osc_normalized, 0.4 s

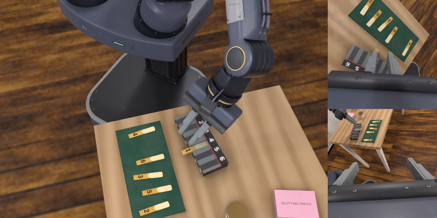R 413 -50 272, 26 73 -63, 89 -44 -14, 110. L 408 443 90, 42 -30 -86, -19 -95 24, 22. Camera 753 631 781, -45 -33 -83, -53 85 -5

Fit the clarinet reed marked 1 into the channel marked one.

[0.000, 0.000, 0.000, 0.000, 0.000, 0.000, -1.00, 0.063, -0.050, -0.110, 0.244, -0.138, -0.470, 0.61]
